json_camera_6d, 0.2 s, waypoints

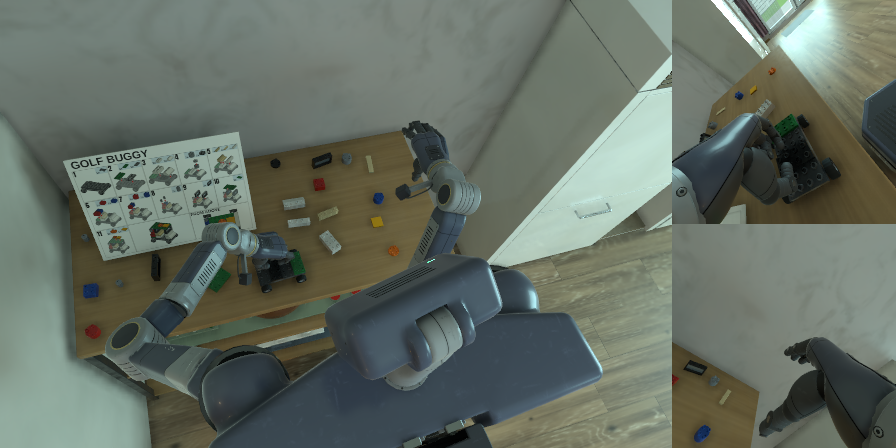R 182 -170 1172, -14 -3 99, -17 -98 -6, 96, tips 15 -12 123, 21 106 124, 4 106 125, -13 107 122, -28 104 102. L -168 111 1309, -9 47 88, -94 25 -22, 11, tips 18 -28 107, 18 -65 108, 7 -44 66, -10 -42 59, -22 -40 54. Base. Camera 1268, 9 -47 -88
{"right": {"position": [0.182, -0.170, 1.172], "rotation": [-0.975, 0.177, -0.136, -0.170, -0.984, -0.056], "gripper": 0.096, "thumb": [0.015, -0.012, 0.123], "index": [0.021, 0.106, 0.124], "middle": [0.004, 0.106, 0.125], "ring": [-0.013, 0.107, 0.122], "little": [-0.028, 0.104, 0.102]}, "left": {"position": [-0.168, 0.111, 1.309], "rotation": [0.323, 0.848, -0.420, -0.943, 0.248, -0.224], "gripper": 0.011, "thumb": [0.018, -0.028, 0.107], "index": [0.018, -0.065, 0.108], "middle": [0.007, -0.044, 0.066], "ring": [-0.010, -0.042, 0.059], "little": [-0.022, -0.040, 0.054]}, "base": [0.000, 0.000, 0.000]}

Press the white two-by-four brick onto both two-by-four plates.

{"right": {"position": [0.182, -0.170, 1.172], "rotation": [-0.975, 0.176, -0.136, -0.170, -0.984, -0.056], "gripper": 0.096, "thumb": [0.015, -0.012, 0.123], "index": [0.021, 0.106, 0.124], "middle": [0.004, 0.106, 0.125], "ring": [-0.013, 0.107, 0.122], "little": [-0.028, 0.104, 0.102]}, "left": {"position": [-0.162, 0.085, 1.317], "rotation": [0.498, 0.784, -0.370, -0.863, 0.407, -0.300], "gripper": 0.012, "thumb": [0.018, -0.028, 0.107], "index": [0.018, -0.065, 0.108], "middle": [0.006, -0.044, 0.073], "ring": [-0.010, -0.041, 0.063], "little": [-0.021, -0.039, 0.058]}, "base": [0.000, 0.000, 0.000]}
